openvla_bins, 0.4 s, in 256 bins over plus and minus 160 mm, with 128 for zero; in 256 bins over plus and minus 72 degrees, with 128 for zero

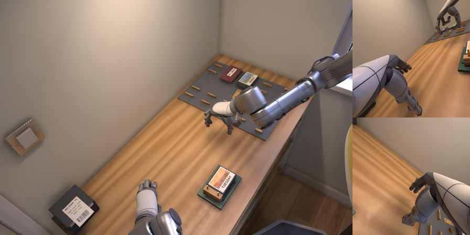R 172 41 1097, 9 66 75, -79 -41 45, 75, tips 11 6 134, 26 97 136, 7 97 135, -11 43 72. L -67 292 939, 14 37 92, 27 88 -39, 104, tips 9 10 133, 25 -112 135, 6 -113 135, -11 -113 131. Base. Camera 956, -9 -66 -75

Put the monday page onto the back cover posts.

157 76 174 128 128 128 186 128 128 128 128 128 128 128 128 128 128 128 128 128 128 128 128 128 128 255 128 128 128 128 128 128 128 128 128 128 128 128 128 128 128
